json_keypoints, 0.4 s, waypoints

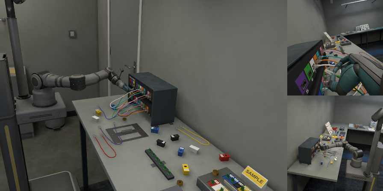R 593 -167 176, 75 -35 -56, -40 -92 3, 3, tips 15 27 90, 16 47 92, 5 38 52. Base. Camera -11 -1476 706, 44 82 -36, 89 -45 5
{"arm": {"points": [502.7, -125.5, 243.8, 597.1, -156.8, 175.8, 588.1, -177.4, 176.5], "thumb": [15.0, 27.5, 90.1], "index": [16.4, 47.0, 92.0], "middle": [5.0, 38.2, 52.2]}, "base": [0.0, 0.0, 0.000]}

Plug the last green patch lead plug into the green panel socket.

{"arm": {"points": [537.0, -132.5, 249.4, 627.5, -158.8, 174.4, 620.0, -177.3, 174.5], "thumb": [16.6, 34.6, 87.0], "index": [17.1, 40.1, 88.0], "middle": [5.0, 38.3, 52.2]}, "base": [0.1, 0.0, 0.000]}
